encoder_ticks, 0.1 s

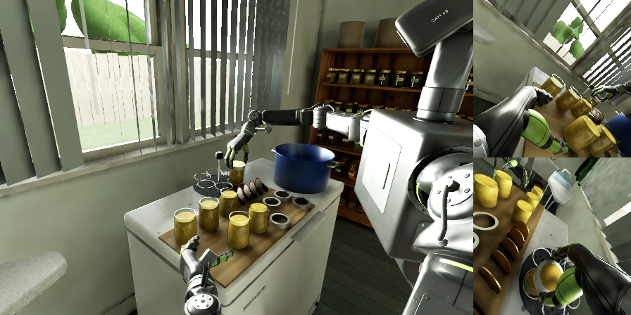R joints 81 72 -87 68 123 -63 -65, 502 -471 119, 1 0 -100, 64 77 1, 65, tips 15 7 125, 23 86 126, 6 87 125, -10 43 56, -22 42 51. L joints 29 39 -50 88 132 -31 -7, 469 32 70, -26 -94 -20, -96 26 0, 91, tips 15 6 124, 21 -100 126, 4 -100 126, -12 -100 122, -27 -98 106. Torso joints 460. Base. Camera 309 562 527, 18 -92 -34, -98 -20 4
2965,2871,1057,2818,3447,1326,1311,65,15,7,125,23,86,126,6,87,125,-10,43,56,-22,42,51,2376,2489,1474,3054,3549,1693,1963,91,15,6,124,21,-100,126,4,-100,126,-12,-100,122,-27,-98,106,460,0,0,2048

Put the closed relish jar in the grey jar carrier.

2947,2866,1058,2811,3453,1338,1298,50,16,27,124,22,79,126,7,75,123,-10,43,56,-21,41,51,2375,2489,1475,3054,3549,1692,1963,91,15,7,124,21,-100,126,4,-100,126,-12,-100,122,-28,-99,105,460,0,0,2048
